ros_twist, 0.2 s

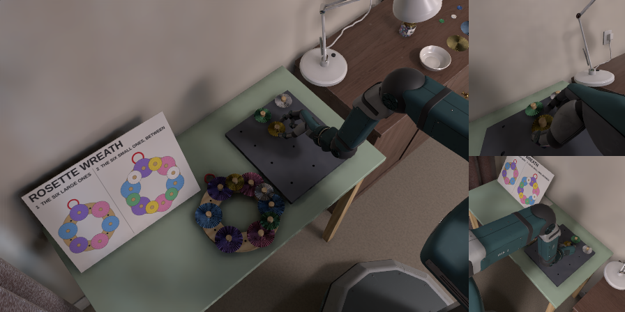R 686 73 862, 56 58 -59, 72 -69 0, 27, tips 15 18 124, 15 75 125, 6 44 74. Base. Camera 117 671 2132, 40 -28 -87, -59 -81 -1

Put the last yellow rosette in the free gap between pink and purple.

twist: {linear: {x: 0.034, y: -0.005, z: -0.023}, angular: {x: 0.00, y: 0.00, z: 0.00}}
gripper: {position: 0.020}
thumb: {thumb_x: -0.002, thumb_y: 0.028, thumb_z: 0.000}
index: {index_x: 0.000, index_y: -0.027, index_z: 0.000}
middle: {middle_x: 0.000, middle_y: 0.000, middle_z: 0.000}
cmd_vel: {linear: {x: 0.000, y: 0.000}, angular: {z: 0.00}}
